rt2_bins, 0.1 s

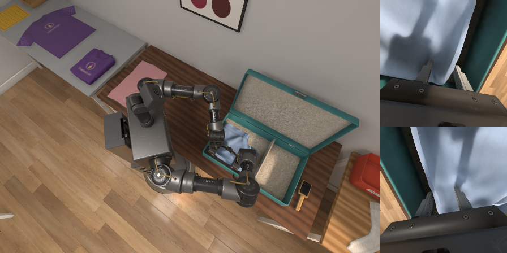R 511 -232 45, -7 8 -99, 75 66 0, 50. L 411 -119 46, 7 -7 -100, -75 -66 0, 50. Base. Camera 190 -403 1261, 7 39 -92, 97 -24 -3

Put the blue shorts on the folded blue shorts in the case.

0 128 128 131 128 128 128 138 128 128 131 128 128 128 138 128 128 128
